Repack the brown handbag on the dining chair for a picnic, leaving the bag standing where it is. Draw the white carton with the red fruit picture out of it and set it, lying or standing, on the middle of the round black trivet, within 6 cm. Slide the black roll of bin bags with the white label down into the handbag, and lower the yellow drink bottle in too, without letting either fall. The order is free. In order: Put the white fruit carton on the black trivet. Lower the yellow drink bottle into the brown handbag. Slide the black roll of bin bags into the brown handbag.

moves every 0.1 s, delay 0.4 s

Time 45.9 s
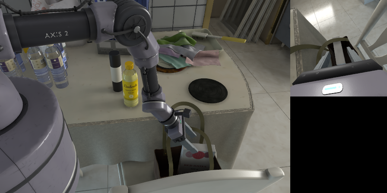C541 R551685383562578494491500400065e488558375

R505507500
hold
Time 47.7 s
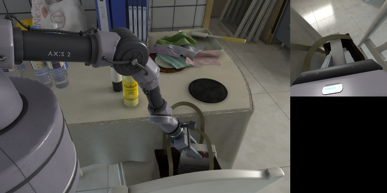C541 R555695382562578494491500400036e487568372

R488464496
R496455498
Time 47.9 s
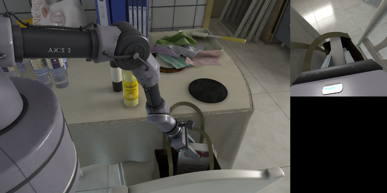C541 R551692381562578495491500400036e488563373

R500449500
R501446500
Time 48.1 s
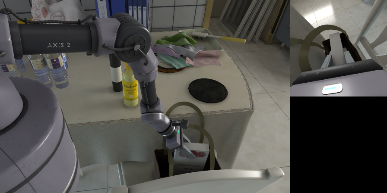C541 R546688379562578495491500400036e488556374

R501445500
R502445500
